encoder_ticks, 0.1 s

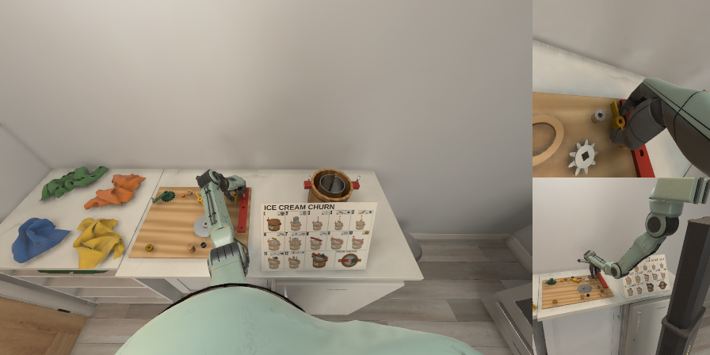R joints 5 32 62 -33 -76 60, 729 -158 33, -4 -2 -100, 45 -89 0, 20, tips 19 29 149, 20 83 150, 8 53 89, -13 48 79. Torso joints 804. Base. Head -25 49. Camera 101 -34 872, 60 -28 -75, -43 -90 0
2107,2407,2750,1674,1186,2734,20,19,29,149,20,83,150,8,53,89,-13,48,79,804,0,0,2048,1759,2601

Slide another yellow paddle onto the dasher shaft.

2107,2407,2749,1674,1187,2735,16,19,33,148,20,80,150,8,52,89,-13,48,79,804,0,0,2048,1760,2601
